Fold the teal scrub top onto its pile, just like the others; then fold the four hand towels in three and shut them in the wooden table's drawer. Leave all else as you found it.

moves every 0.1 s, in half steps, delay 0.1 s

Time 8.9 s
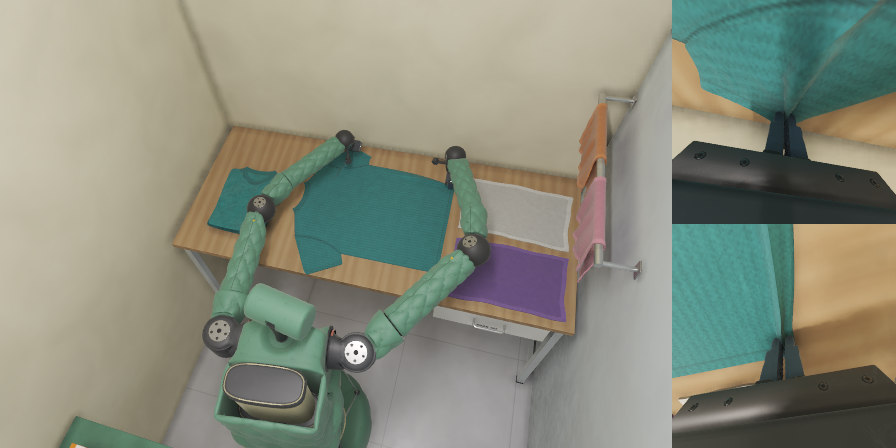C557 R589968594500600500527500596005e588892467 L479967658513587548404500527004e385914537

hold
hold
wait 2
L497496496
R497498496503500499500 L497492496
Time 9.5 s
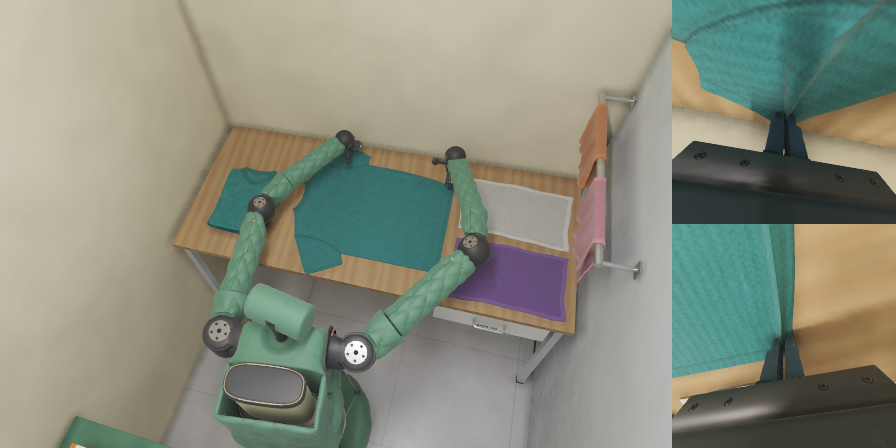C557 R589968593500600500527500596005e588892467 L479967658513587548404500527004e385914537

R497494496 L497484496501500498500
R497488496505500498500 L497472494503500499500
R498482495508500498500 L495462493503500499500
R498478492508500498500 L494456490503500499500
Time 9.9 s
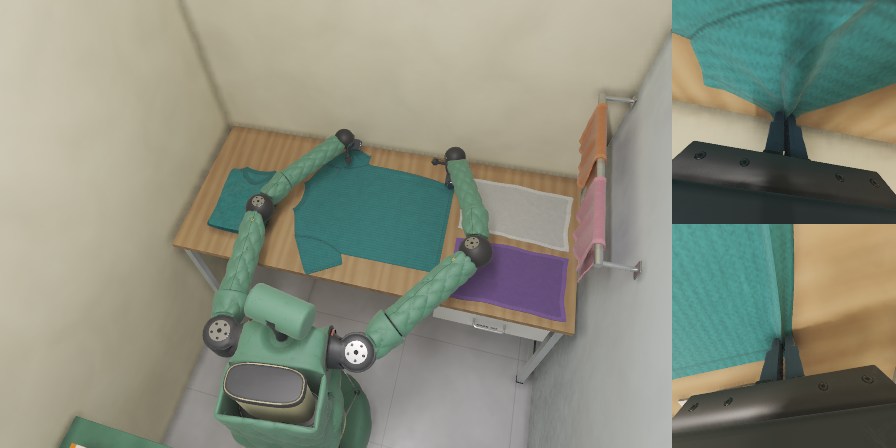C557 R589966593501600505527495596005e590891464 L479961657514586549404500527004e383912538

R495476493511500497500 L493450485505500498500
R495474493514500496500 L491446479
R497472489515500494500 L489442474504500497500
R496472486515500494500 L489440466505500498500
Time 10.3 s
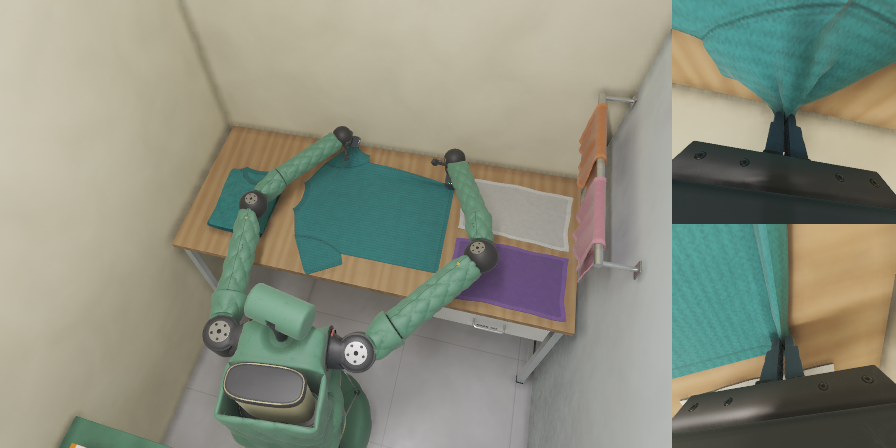C557 R589962592504599513527486595005e593889457 L478952653515584552404500527004e375906538

R493474485515500497500 L486442458505500498500e475476500
R492474482515500497500 L484446450504500497500e469472499
R494476478516500495500 L482448445504500497500
R492476477516500495500 L480454441504500500500
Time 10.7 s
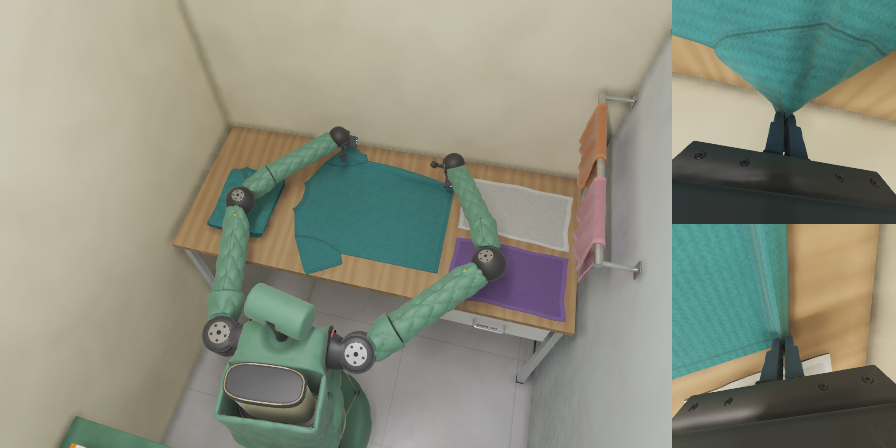C557 R588957588507596526526473593005e598888448 L475939641516582556404500527004e363898537

R492478477516500495500 L478458436504500500500
R490482476514500496500e510500478 L477466433504500497500e461484497
R491484475514500496500e511504476 L476472432504500497500e459484496
R489484474515500494500e517522473 L476474427504500497500e462488495
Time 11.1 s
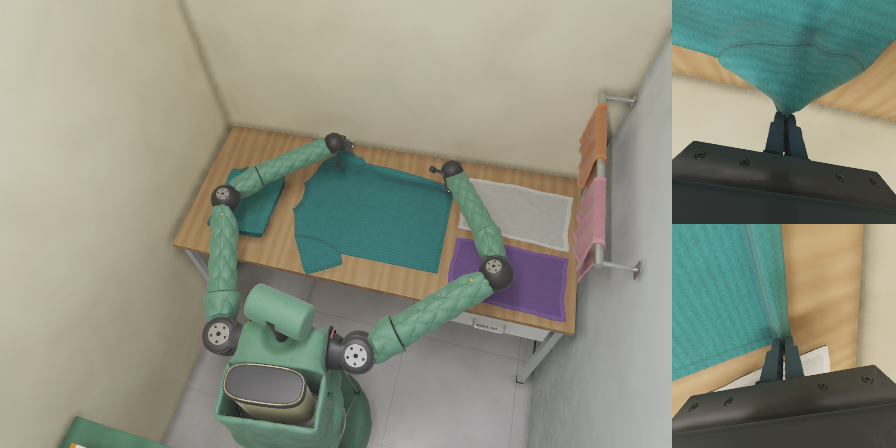C557 R586954583510593536525463590005e603887439 L471933629517579558404500527004e350891536

R490488472516500495500e521536470 L477482426503500499500e463494496
R492492473515500497500e518530471 L477488426504500500500e464494494
R492492473515500497500 L477494426505500498500e464496494
R490494472515500494500 L475500425504500497500e466502495
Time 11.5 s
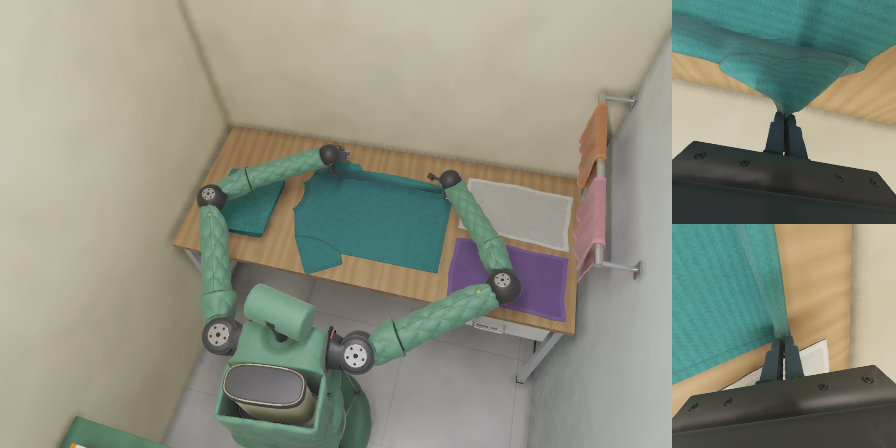C557 R585952578513588546524452585005e608893429 L467931613517577561404500527004e339887533

R490496472515500494500 L473504424504500497500e468504496
R489498474515500494500 L477508426503500499500e472506496
R489500474515500497500 L478516428504500500500e477508496
R491504475515500497500 L477522433505498498500e479512497
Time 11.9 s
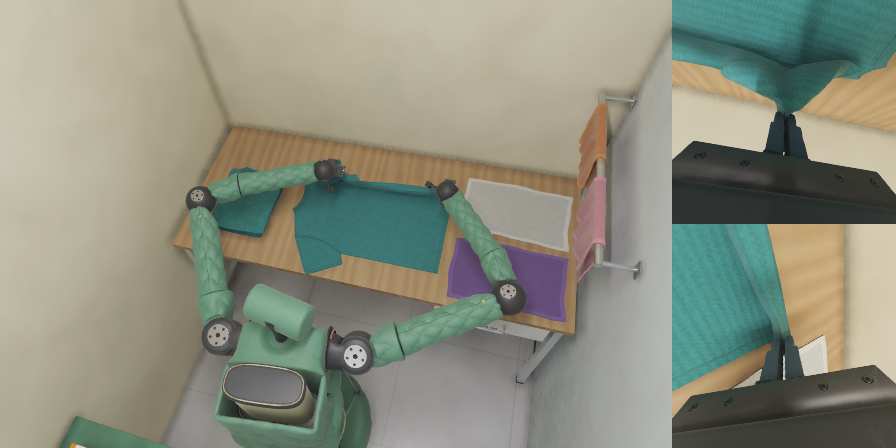C557 R583953572516582556522442579005e611897420 L462933597518575564404500527004e329887531

R492504477516500495500 L479528434504500497500e482516499
R494506478515500494500 L480530441503500499500e486518501
R493508480515500494500 L482536445504500500500e489522503
R492510482516500495500 L484540450505500498500e489524503
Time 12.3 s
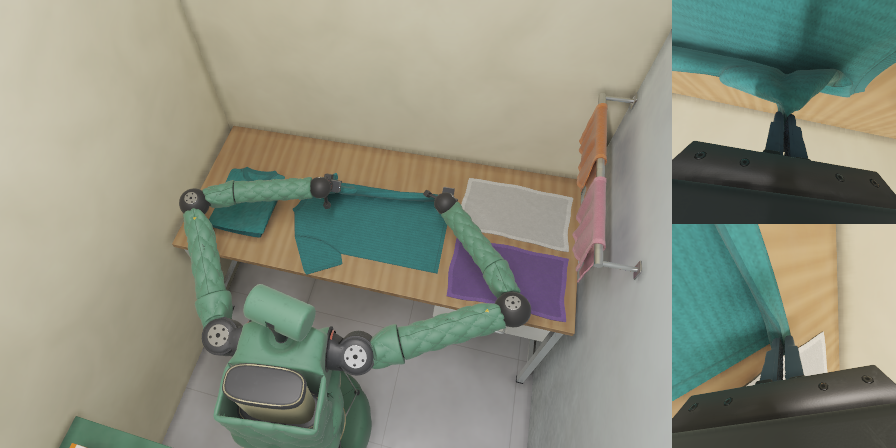C557 R582955567519573566520432570005e614901413 L458941582519572567404500527004e324889530

R493512483516500495500 L486544456505500498500e491528504
R495512484514500496500 L486546463504500497500e497530505
R495512488514500496500 L489546471503500499500
R498510492514500496500 L492544477503500499500
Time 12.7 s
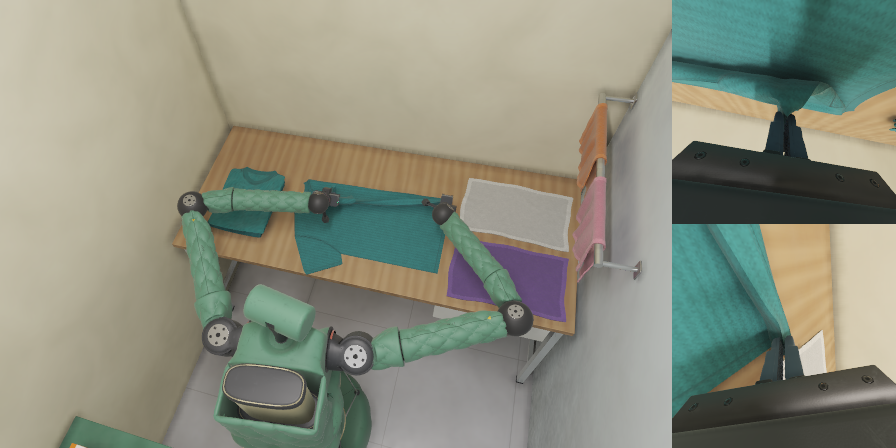C557 R581958564521566572518425563005e615906407 L456950576519570569404500527004e321894530

R496510495514498496500 L494538485503500499500
R496508495511500497500 L495534488504500500500
R497504496508500498500 L495526493e508520507
R497504496505500498500 L496520495503500499500e509514505
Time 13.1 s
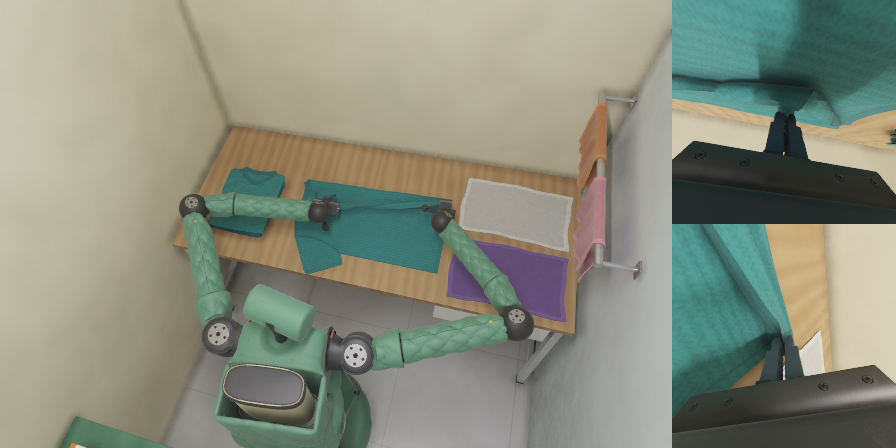C557 R581960564522559578516419557005e616909405 L456958573520568571404499527004e320899531

R497502496504500497500 L497512496
R498498499503500499500 L499508497
R498496499 L498502499
hold
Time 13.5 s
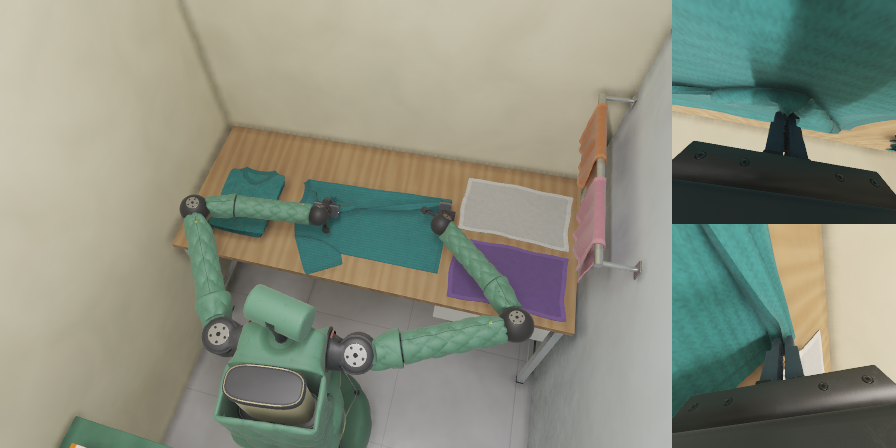C557 R581961564522558579516418556005e616910404 L456961573520567571404500527004e321900531

hold
hold
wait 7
L499488502
L501478507
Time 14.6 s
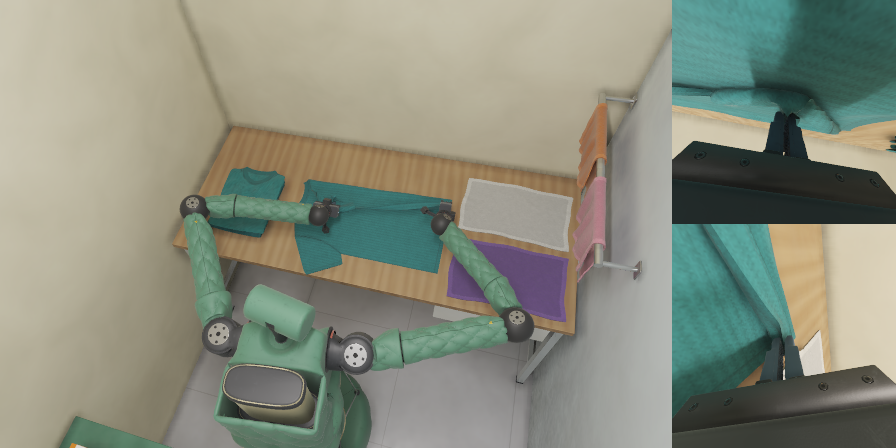C557 R581961564522558579516418556005e616910404 L456960574520567571404500527004e321900531

L503462515
L505450521e513482500
L506448526501500498500e512478500
L509456530
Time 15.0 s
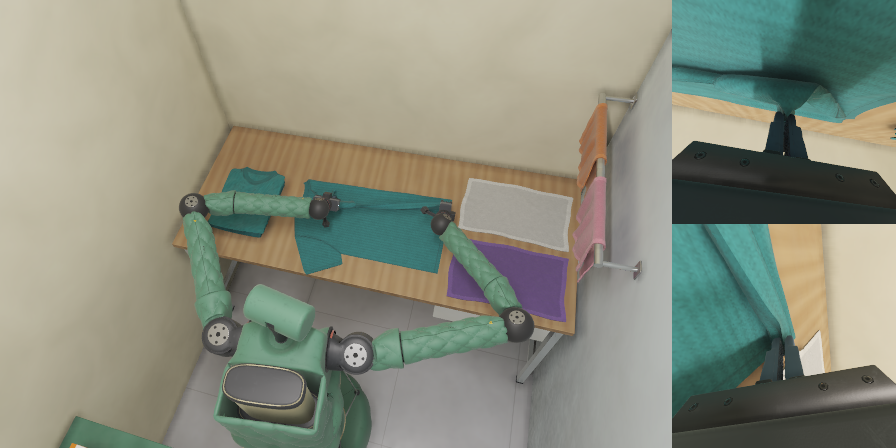C557 R581961564522558579516418556005e616909404 L457951578520567571404500527004e321895530

L509472534
L509484537
L509490537
L509492534e526502507
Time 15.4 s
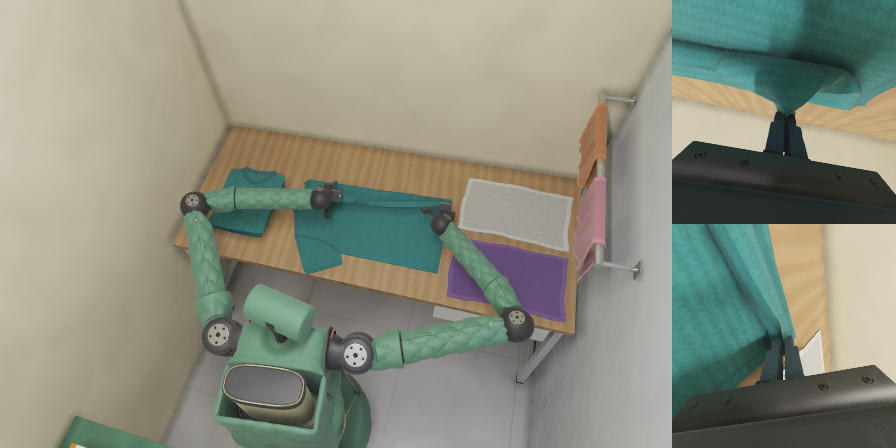C557 R581961564522558579516418556005e616910404 L460948587520567571404500527004e324894531

L505496521
L501502507
L498520499
L496534495
